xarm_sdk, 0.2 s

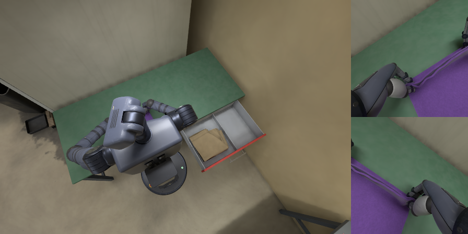R 468 -92 858, -23 13 -96, 97 6 -22, 0, tips 13 47 121, 22 58 126, 3 58 126, -13 50 122, -28 52 109. L 469 138 864, -23 -19 -95, -97 8 22, 0, tips 15 -37 126, 22 -53 126, 9 -52 126, -13 -47 122, -27 -49 109. Base. Camera -177 -26 2183, 33 -19 -92, -47 -88 1
right.set_servo_cartesian([467.6, -92.3, 857.9, -166.9, -7.9, 92.0])
right.set_gripper_position(0)
right.move_thumb(13.0, 47.4, 121.0)
right.move_index(22.0, 57.6, 126.2)
right.move_middle(3.0, 58.3, 125.9)
right.move_ring(-12.7, 49.8, 121.8)
right.move_little(-27.6, 52.0, 109.3)
left.set_servo_cartesian([468.7, 137.6, 864.1, 167.0, -11.5, -91.9])
left.set_gripper_position(2)
left.move_thumb(15.3, -37.3, 125.9)
left.move_index(21.9, -52.9, 126.4)
left.move_middle(8.7, -52.2, 126.0)
left.move_ring(-12.7, -46.7, 121.7)
left.move_little(-27.2, -49.2, 109.5)
base.move(0.0, 0.0, 0.0)

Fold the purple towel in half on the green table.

right.set_servo_cartesian([465.0, -92.5, 857.7, -167.9, -7.9, 92.1])
right.move_thumb(21.1, 79.4, 100.8)
right.move_index(19.0, 32.5, 113.8)
right.move_middle(4.7, 43.4, 118.7)
right.move_ring(-12.7, 49.8, 121.9)
right.move_little(-27.5, 52.0, 109.4)
left.set_servo_cartesian([465.9, 137.4, 864.0, 167.5, -11.5, -92.0])
left.set_gripper_position(0)
left.move_thumb(22.3, -86.1, 97.2)
left.move_index(18.1, -25.0, 112.1)
left.move_middle(4.7, -38.5, 118.4)
left.move_ring(-12.7, -47.4, 121.6)
left.move_little(-27.5, -49.8, 109.5)
base.move(-0.1, 0.0, 0.0)
